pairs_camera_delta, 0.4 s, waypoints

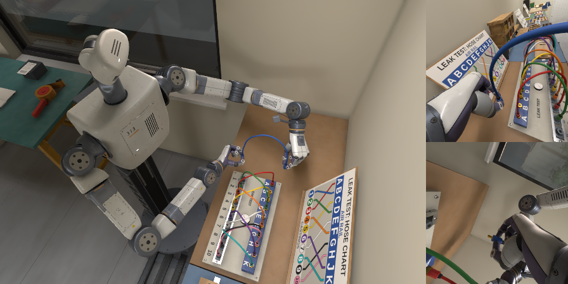R 139 60 1227, 97 0 25, -15 -80 58, 1, tips 18 35 106, 19 57 107, 6 45 63, -10 43 56, -22 42 50. L 298 91 1139, -26 71 65, -31 -70 64, 1, tips 16 -36 124, 16 -59 125, 7 -45 63, -10 -42 56, -22 -42 51. Base. Camera 1203, -8 -58 -81

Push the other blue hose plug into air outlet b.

R: position x=+0 y=-1 z=+0 rotation rx=+0.0 ry=+0.1 rz=+0.0 grip=-1 thumb thumb_x=+3 thumb_y=+25 thumb_z=-18 index index_x=+6 index_y=-25 index_z=-20 middle middle_x=+0 middle_y=-1 middle_z=+0 ring ring_x=+0 ring_y=+0 ring_z=+0 little little_x=+0 little_y=+0 little_z=+0 | L: position x=+0 y=-1 z=+0 rotation rx=-0.1 ry=+0.0 rz=-0.1 grip=-1 thumb thumb_x=+1 thumb_y=-16 thumb_z=-5 index index_x=+3 index_y=+17 index_z=-6 middle middle_x=+0 middle_y=+0 middle_z=+1 ring ring_x=+0 ring_y=+0 ring_z=+0 little little_x=+0 little_y=+0 little_z=+0 | base forward=+0 left=+0 turn_left=-5.7
